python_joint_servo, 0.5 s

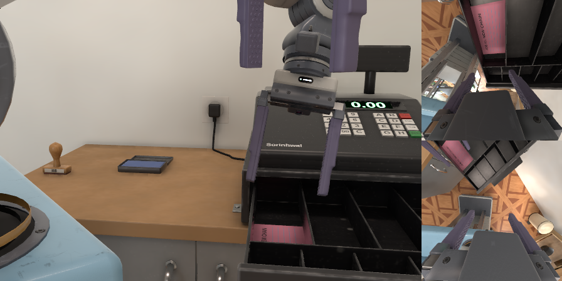R joints 14 -13 125 0 67 -14, 517 -244 294, 0 0 -100, 0 -100 0, 80. L joints -27 50 71 20 77 63, 668 -107 136, -39 -17 -91, 66 -74 -14, 80. Torso joints 788. Camera 269 -469 297, 59 78 -20, 80 -60 0
right.servo_j([0.242, -0.223, 2.187, 0.000, 1.178, -0.242])
right.gripper.move(0.080)
left.servo_j([-0.479, 0.868, 1.233, 0.348, 1.339, 1.102])
left.gripper.move(0.080)
torso.move(0.788)

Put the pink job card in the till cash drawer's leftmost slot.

left.servo_j([-0.505, 0.825, 1.172, 0.350, 1.431, 1.161])
